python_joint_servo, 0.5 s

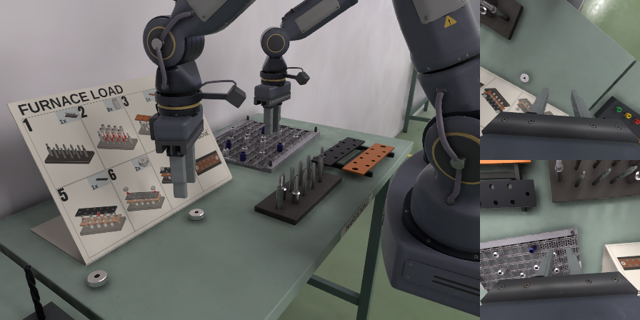R joints 0 43 12 90 -34 56 36, 515 -148 106, 0 1 -100, 8 100 1, 25. L joints -21 30 -38 100 -2 51 12, 459 291 146, 0 0 -100, -40 92 0, 44. Torso joints 571. Base. Camera 100 716 418, 47 -79 -39, -86 -51 -1
right.servo_j([-0.008, 0.756, 0.207, 1.571, -0.591, 0.976, 0.622])
right.gripper.move(0.025)
left.servo_j([-0.360, 0.527, -0.658, 1.745, -0.031, 0.886, 0.210])
left.gripper.move(0.044)
torso.move(0.571)
base.move(0.000, 0.000, 0.000)

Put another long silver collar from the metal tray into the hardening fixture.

right.servo_j([0.154, 0.898, 0.202, 1.295, -0.597, 1.028, 0.394])
